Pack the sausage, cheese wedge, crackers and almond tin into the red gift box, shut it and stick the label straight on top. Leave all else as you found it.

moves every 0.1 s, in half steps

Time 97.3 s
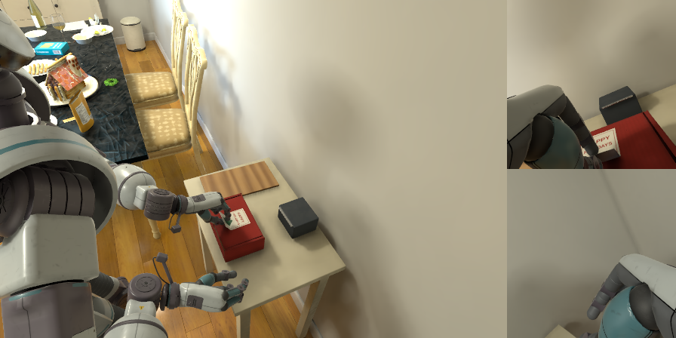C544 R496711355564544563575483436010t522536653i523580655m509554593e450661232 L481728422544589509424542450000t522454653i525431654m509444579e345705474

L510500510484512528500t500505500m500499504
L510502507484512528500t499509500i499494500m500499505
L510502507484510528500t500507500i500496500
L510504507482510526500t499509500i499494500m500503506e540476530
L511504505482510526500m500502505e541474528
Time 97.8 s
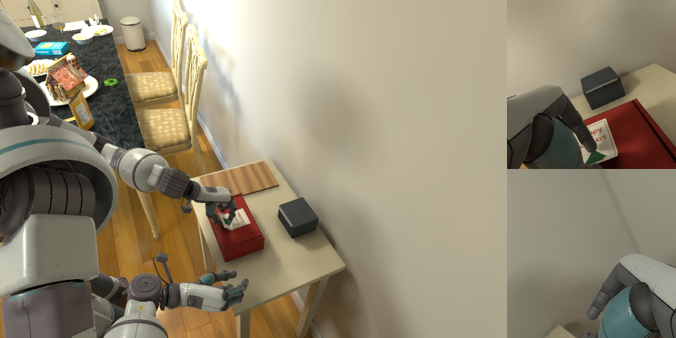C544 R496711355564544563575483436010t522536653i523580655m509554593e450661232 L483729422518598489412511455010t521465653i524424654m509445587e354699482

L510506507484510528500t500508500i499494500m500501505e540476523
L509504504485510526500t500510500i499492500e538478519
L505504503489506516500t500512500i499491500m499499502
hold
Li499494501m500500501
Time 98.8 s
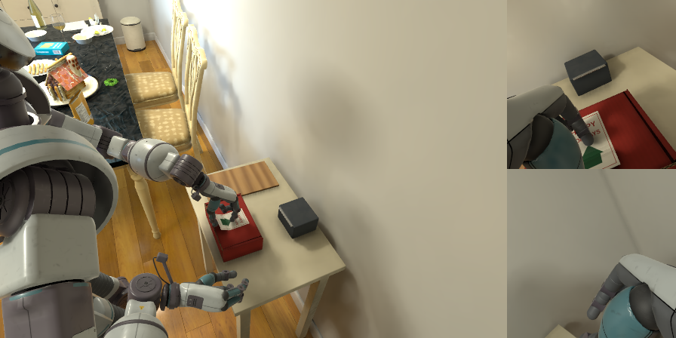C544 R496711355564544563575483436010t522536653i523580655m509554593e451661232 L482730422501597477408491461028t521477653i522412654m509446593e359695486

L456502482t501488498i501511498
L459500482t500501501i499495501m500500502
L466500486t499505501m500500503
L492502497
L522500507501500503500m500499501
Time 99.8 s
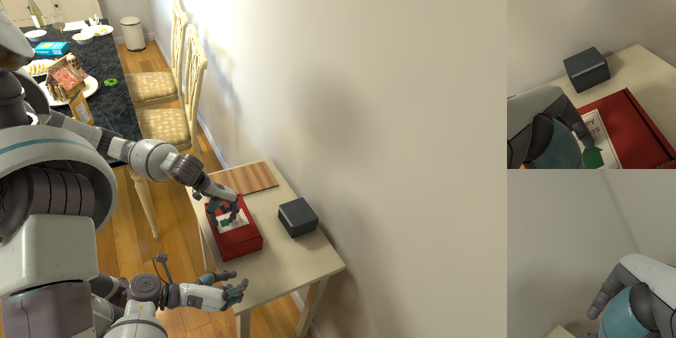C544 R496711355564544563575483436010t522536653i523580655m509554593e450661232 L481730422498597477409489461021t521472653i523417654m509445593e361695485

L541506518501500503500i499491501
L541506518499500504500i498490502
L536506515i498488502
L522508510i498487502
Li498486502
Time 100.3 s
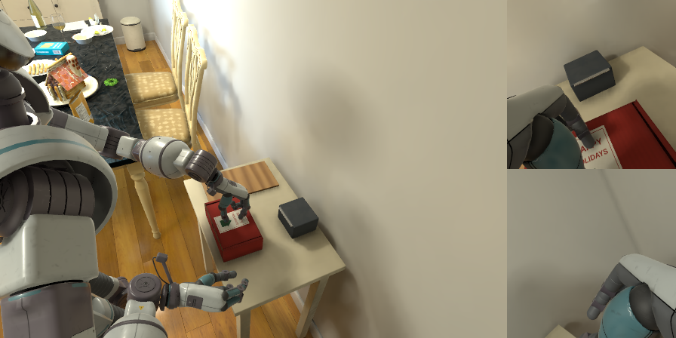C544 R496711355564544563575483436010t522536653i523580655m509554593e450661232 L491729425496597476409487461021t521472653i523417653m509445593e369694485

Li498485502
Li498484502
L502504504i497484502
L501486506i497483502
L497464512500500500500t500502500i498484501
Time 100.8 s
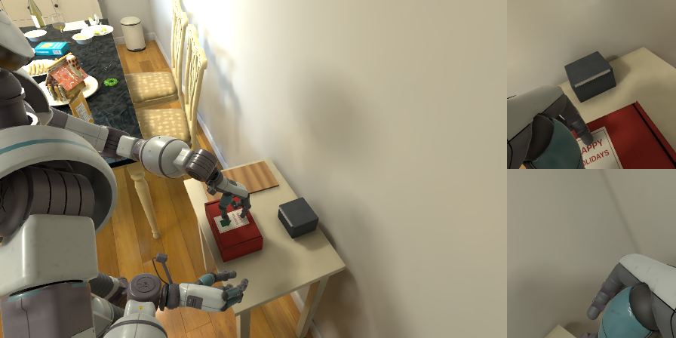C544 R496711355564544563575483436010t522536653i523580655m509554593e450661232 L491728426496597476409487461027t521472653i521404656m509445593e369694485

L481450535502506489500t500505500i499494499e468476536
L460448558505512479500t500509500i501501499e421466555
L445456574505514475500t500511500i501501499e390462558
L442460581506514470500t500511500i501497500e375456555
L443464582508516471500t500511500i500493500e368448550
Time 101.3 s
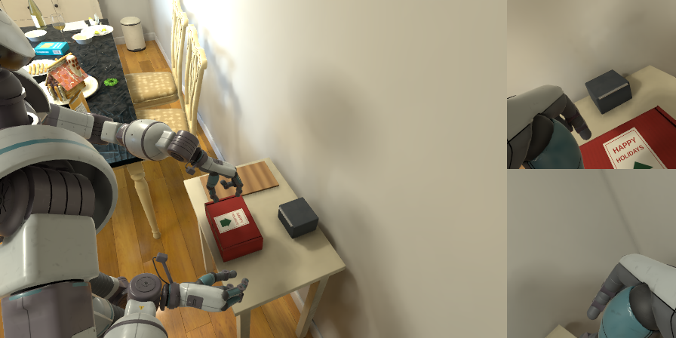C544 R496711355563544564575483437010t522536653i523580655m509554593e451661232 L481715441512597481405506469041t521484653i521399654m509445593e348685498

L445464584508516471500t500509500i500493500e369440543
L445462584508516471500
L443468580505514472500
L451470571504512476500
L463478554504510481500
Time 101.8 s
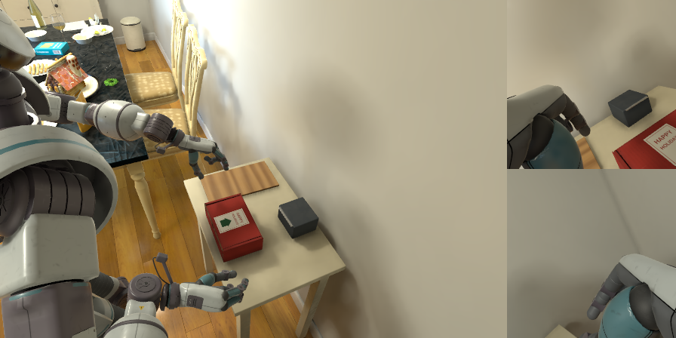C544 R496711355563544564575483437010t522536653i523580655m509554593e451661232 L468706463534593485407532483053t521492653i521392654m509445593e316668506

L481488531502506489500
hold
hold
hold
hold
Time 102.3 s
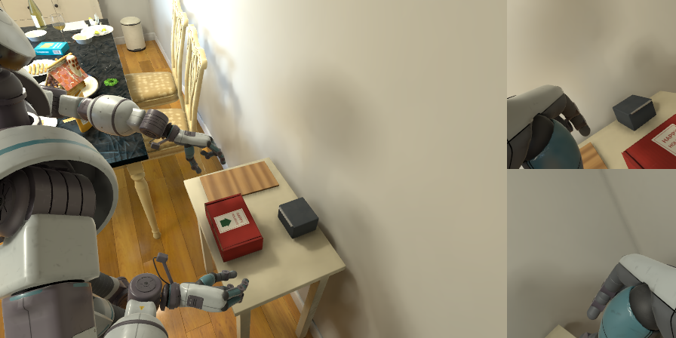C544 R496711355564544563575483436010t522536653i523580655m509554593e451661232 L466704467538591485408536486053t521492653i521392654m509445593e311664507

L497500501
hold
hold
hold
hold
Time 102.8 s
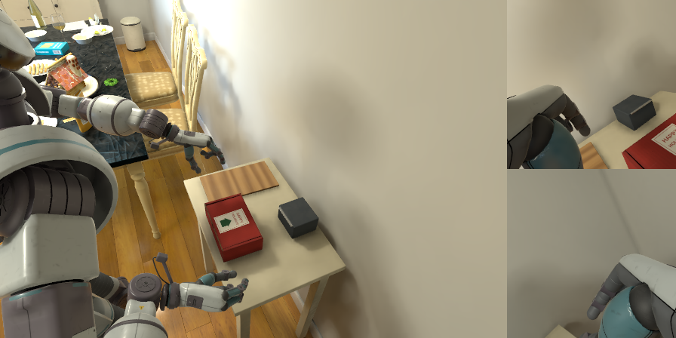C544 R496711355564544563575483436010t522536653i523580655m509554593e450661232 L466704467538591485408536486053t521492653i521392654m509445593e310664507

hold
hold
hold
hold
hold
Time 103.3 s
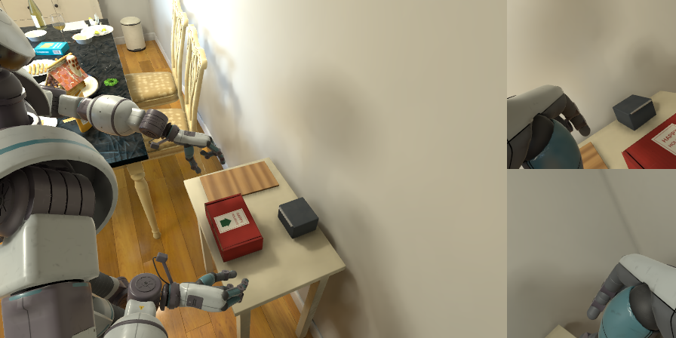C544 R496711355564544563575483436010t522536653i523580655m509554593e450661232 L465704467538591485408536486053t521492653i521392654m509445593e310664507

done
